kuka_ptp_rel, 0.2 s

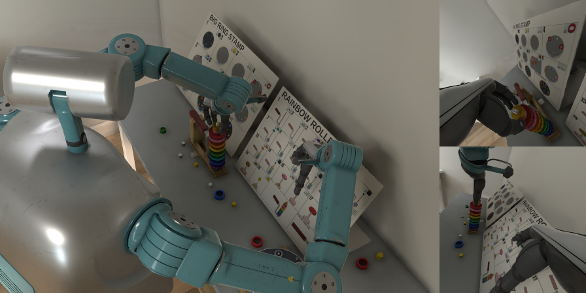R joints 52 47 -29 98 80 -79 2, 519 -230 1001, -17 26 -95, 82 57 0, 96, tips 15 -12 123, 24 106 124, 6 106 125. L joints 103 -2 -102 72 78 -111 143, 519 48 994, 0 1 -100, -29 -96 -1, 32, tips 15 -23 124, 24 -71 125, 6 -70 125. Torso joints 310. Base. Camera -254 -628 1975, 53 45 -72, 66 -75 1

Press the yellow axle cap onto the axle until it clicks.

R: PTP_REL {A1 -3.76, A2 3.57, A3 1.93, A4 3.50, A5 0.75, A6 1.50, A7 -0.20}
R: GRIP(80.7)
R: SET_thumb({thumb_x -0.1, thumb_y 10.4, thumb_z 0.4})
R: SET_index({index_x 0.0, index_y -9.1, index_z 0.1})
R: SET_middle({middle_x -0.5, middle_y -9.8, middle_z 0.0})
L: PTP_REL {A1 1.62, A2 0.35, A3 1.30, A4 0.35, A5 0.78, A6 -1.57, A7 -0.69}
